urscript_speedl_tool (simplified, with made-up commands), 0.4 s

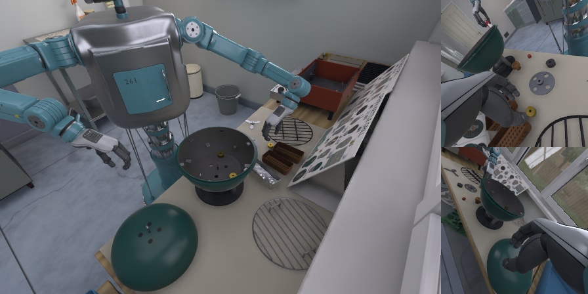R -339 489 461, 10 99 -2, 98 -10 -20, 33, tips 15 23 124, 23 71 125, 7 71 125. L 190 628 734, 0 100 0, 80 0 60, 38, tips 15 -20 124, 24 -73 125, 6 -73 125. Base. Camera 1492, -4 68 73, 100 5 0

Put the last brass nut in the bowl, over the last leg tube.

right: speedl(in_tool([0.000, 0.000, 0.000, 0.00, 0.00, 0.00]), a=5)
right: rq_move(168)
right: set_thumb([0.000, 0.000, 0.000])
right: set_index([0.000, 0.000, 0.000])
right: set_middle([0.000, 0.000, 0.000])
left: speedl(in_tool([0.001, 0.004, 0.010, -0.01, 0.00, 0.01]), a=5)
left: rq_move(153)
left: set_thumb([0.000, 0.000, 0.000])
left: set_index([0.000, 0.000, 0.000])
left: set_middle([0.000, 0.000, 0.000])
set_base([0.000, 0.000, 0.000])
